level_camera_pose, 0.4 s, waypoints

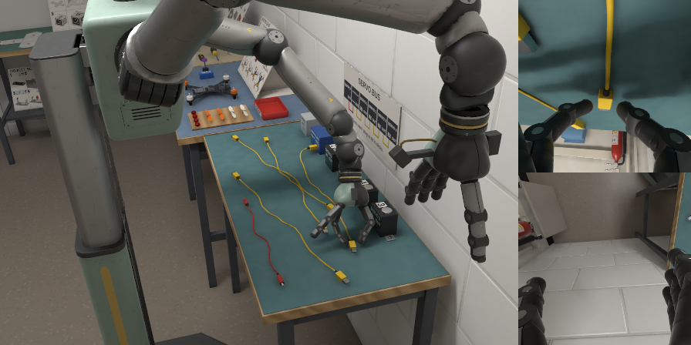R 248 456 625, 0 100 0, -23 0 97, 126, tips 0 -75 145, 23 74 147, 0 74 147, -23 74 147. L 196 862 1120, -4 84 -55, 100 5 2, 25, tips 0 22 145, 23 -101 130, 0 -20 147, -23 -103 129. Base. Camera 888, -3 50 87, 100 6 0
R562614406500600500477500597126t500500500i500500500m500500500r500500500 L549715530496584445600505502025t500500500i500500500m500500500r500500500 B500500500

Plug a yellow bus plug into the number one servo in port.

L549718530497584445600505502025i500498499m500499500
